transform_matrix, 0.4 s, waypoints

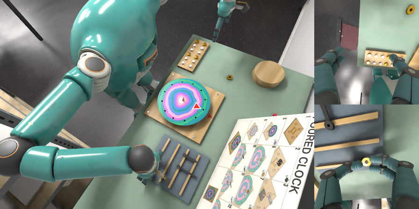R 379 -408 867, 1 1 -100, -16 -99 -2, 13, tips 0 -17 129, 12 14 130, -12 13 131. L 386 240 974, -1 0 -100, -1 -100 0, 110, tips 0 64 145, 12 -63 147, -12 -62 147. Base. Camera 489 -436 1594, -27 33 -90, 88 46 -10
right matrix: 0.988 -0.155 0.014 0.379 -0.156 -0.988 0.015 -0.408 0.012 -0.017 -1.000 0.867; gripper: 0.013; thumb: 0.000 -0.017 0.129; index: 0.012 0.014 0.130; middle: -0.012 0.013 0.131
left matrix: 1.000 -0.008 -0.008 0.386 -0.008 -1.000 0.001 0.240 -0.008 -0.001 -1.000 0.974; gripper: 0.110; thumb: 0.000 0.064 0.145; index: 0.012 -0.063 0.147; middle: -0.012 -0.062 0.147
base: 0.000 0.000 0.000

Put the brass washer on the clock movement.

right matrix: 0.988 -0.156 0.015 0.378 -0.156 -0.988 0.015 -0.381 0.013 -0.017 -1.000 0.891; gripper: 0.000; thumb: 0.000 -0.014 0.128; index: 0.012 0.012 0.129; middle: -0.012 0.011 0.129
left middle: -0.012 -0.063 0.147
